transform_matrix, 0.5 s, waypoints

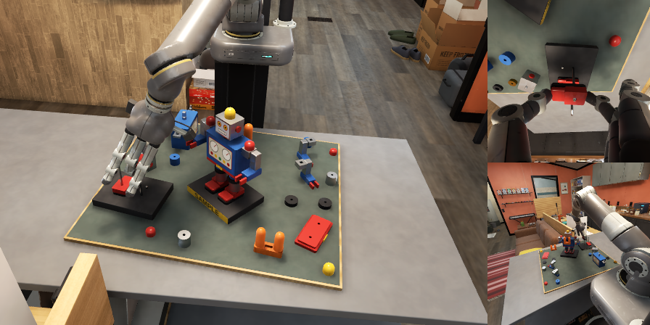R 716 -219 147, -8 -34 -94, 97 -23 0, 58, tips 0 -43 176, 30 103 173, 0 39 178, -30 102 174. Base. Camera 1499 43 752, -80 -1 -60, -4 100 5
matrix: 0.212 0.974 -0.080 0.716 0.912 -0.227 -0.343 -0.219 -0.352 0.000 -0.936 0.147; gripper: 0.058; thumb: 0.000 -0.043 0.176; index: 0.030 0.103 0.173; middle: 0.000 0.039 0.178; ring: -0.030 0.102 0.174
base: 0.000 0.000 0.000

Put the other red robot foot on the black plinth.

matrix: 0.212 0.974 -0.079 0.716 0.912 -0.227 -0.343 -0.218 -0.352 0.001 -0.936 0.086; gripper: 0.044; thumb: 0.000 -0.029 0.173; index: 0.030 0.108 0.169; middle: 0.000 0.017 0.173; ring: -0.030 0.108 0.170
